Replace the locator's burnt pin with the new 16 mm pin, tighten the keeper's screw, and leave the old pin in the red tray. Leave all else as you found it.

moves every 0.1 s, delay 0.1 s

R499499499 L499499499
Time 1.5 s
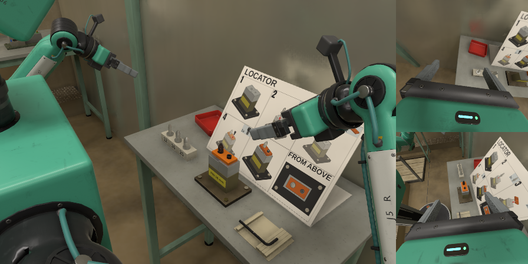C532 R537573374459559570582490556110e561611274 L442589486565561545558498418110e338619460

B498496502
B494485505
B489471510
R501499493 B484458515
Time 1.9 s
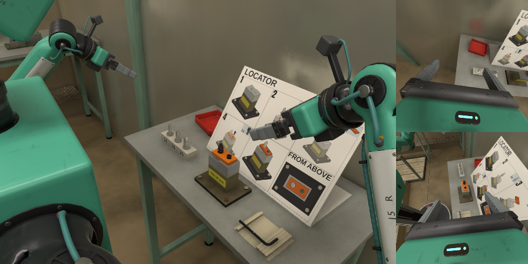C532 R537573371458559569581491557110e563611270 L440590481564562545559497419110e337619453

B481450519
B480446520
B480447520
B482453517
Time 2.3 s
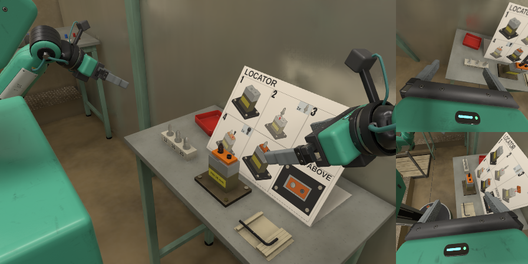C532 R541573351454559567578490562110e572611255 L437589455561561550564498423110e336619425

B486463513
B491476509
L499501502 B496490504
hold
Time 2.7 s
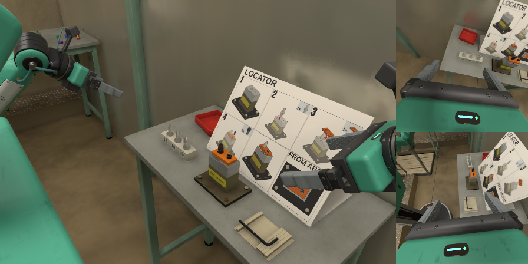C532 R543573345452559566576490564110e576611248 L437589446560561551566498425110e336619411

hold
hold
hold
hold
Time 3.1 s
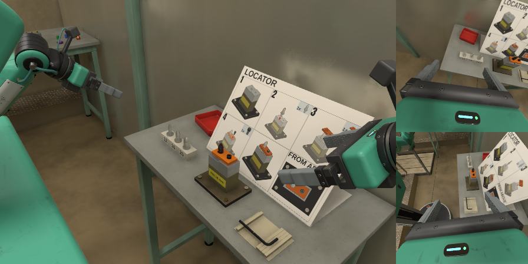C532 R543573345453559566576490564110e576611248 L437589447560561551566498425110e336619412

hold
hold
R498501503496503502497
R496504509491508505490
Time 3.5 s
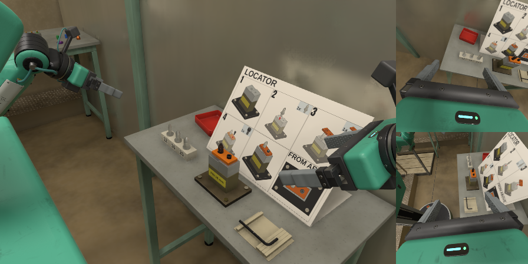C532 R542574346453560565577493563110e576611249 L437589447560561551566498425110e336619412

R493508518483515510500
R490512527477522514491
R488514533472529516500
R487515536470533517490
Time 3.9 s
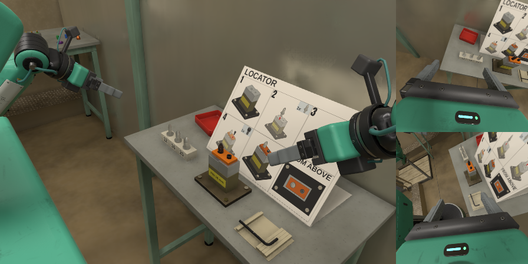C532 R539579357459571557591525534091e578603260 L437589447560561551566498425110e336619412

R487515536470536515500
R487515536471537514491
R488515535473539512500
R488515536474541510491
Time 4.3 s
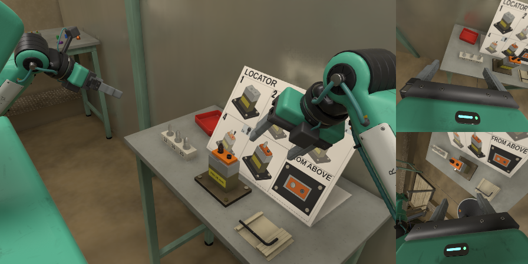C532 R533585373469585542584545470072e577593279 L437589447560562551566498425110e336619412

R488514535476542507500
R487514535477542506491
R487514535479543504500e481472545
R488513536480545502490e478469544 Le499499500
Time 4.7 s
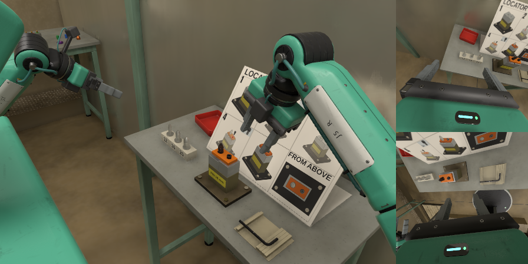C532 R527592389481595525542531415054e570582298 L437589447560562551566498425110e336619412

R488512535482546499500e474465543
R488513535483546498492e469466544
R489513533486544496500
R490515530488539495500e464482540
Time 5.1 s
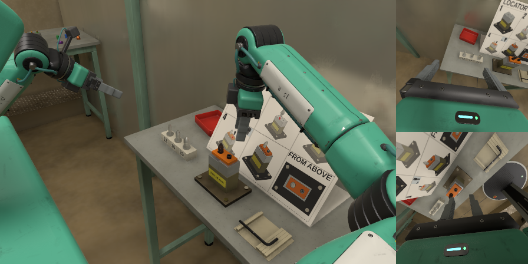C532 R522598404495600507479506402036e558569316 L437589447560561551566498425110e336619411

R493522520492527496500e474494527
R497526509497514497500
R500523501500506499500
R500516498500501500503
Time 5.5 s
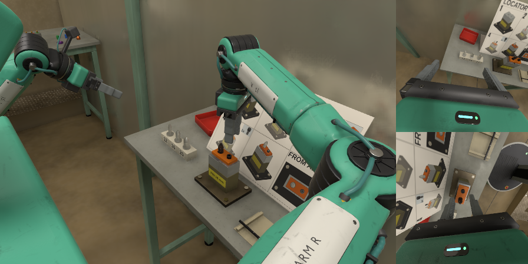C532 R520609410500600500454500411036e551570323 L437589447560562551566498425110e336619412

R499507498
hold
R499499499501500500496
hold
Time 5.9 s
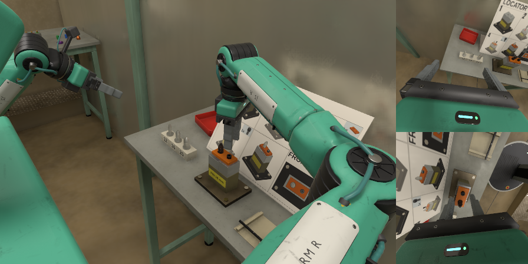C532 R520610411500600500454500411035e552571323 L437589447560561551566498425110e336619412

hold
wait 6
R500498497
hold
hold
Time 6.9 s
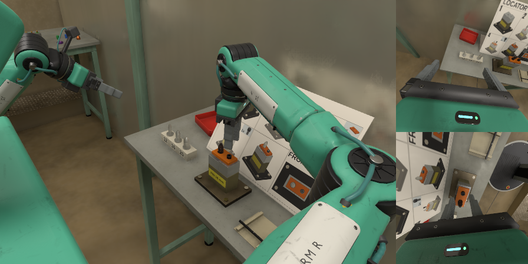C532 R520610410500600500454500411035e552571323 L437589447560561551566498425110e336619412

hold
R498503499500511500492
R497507499500522500484
R497513498500527500500
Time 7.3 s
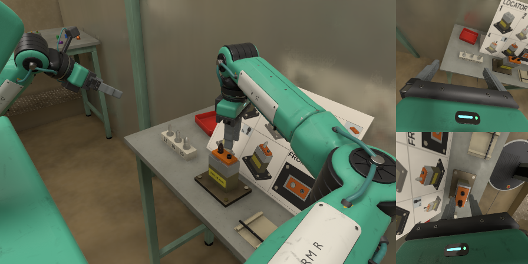C532 R520611410500600500445500417019e552571323 L437589447560561551566498425110e336619412

R497516498500526500500
R498517499500518500500
R499516499
R499512498
